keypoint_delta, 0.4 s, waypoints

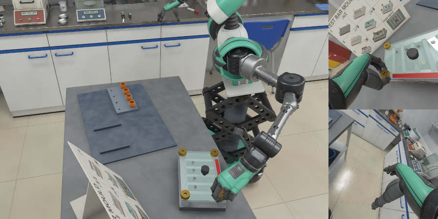R 48 637 1675, 0 100 0, -100 0 2, 96, tips 15 -12 123, 21 106 124, 4 106 125, -13 107 122, -28 104 102. L 211 773 558, -1 100 0, 90 1 45, 18, tips 22 -32 123, 24 -66 125, 5 -64 124, -10 -41 58, -20 -35 59. Base. Camera 844, 2 61 79, 100 -3 0

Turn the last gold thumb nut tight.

R500500501 L499500502490500490514501511t492478491i498514496m501510496r500500500l501500500 B500500500
